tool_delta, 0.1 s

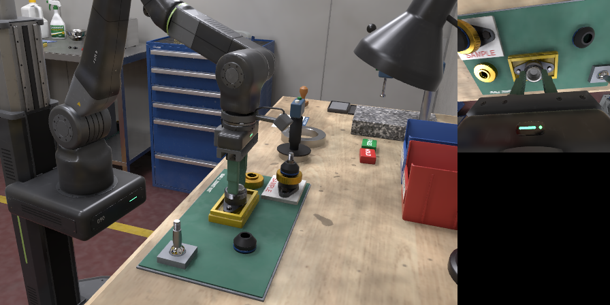R 26 386 771, -1 100 0, -35 0 -94, 33. Camera 457, 1 38 92, 100 -3 0

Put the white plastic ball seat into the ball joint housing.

R501500502500501500511
